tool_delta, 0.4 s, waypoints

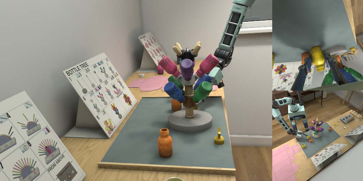R 219 407 1161, -61 57 -55, 67 0 -74, 44. Base. Camera 458, -2 28 96, 100 8 0

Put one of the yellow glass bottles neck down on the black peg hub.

R495500497500501499489 B500500500
